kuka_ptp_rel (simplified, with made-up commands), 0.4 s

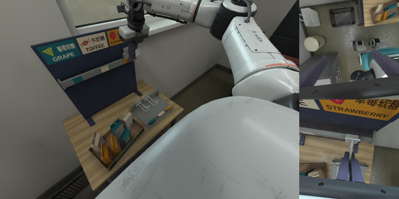R joints 111 52 -104 75 -85 78 23, 610 -381 331, 32 0 -95, -1 -100 -1, 4. L joints 8 147 35 90 -24 115 -148, 257 270 626, 0 0 -100, 0 -100 0, 128. Torso joints 390. Base. Head -44 47. Camera 128 -55 619, 50 -47 -73, -69 -72 0

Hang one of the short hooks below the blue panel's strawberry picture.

R: PTP_REL {A1 -2.15, A2 -0.88, A3 -0.16, A4 -1.57, A5 -0.41, A6 -2.02, A7 -0.56}
R: GRIP(0.0)
L: PTP_REL {A1 -0.06, A2 -0.02, A3 -0.02, A4 -0.03, A5 -0.05, A6 -0.01, A7 -0.05}
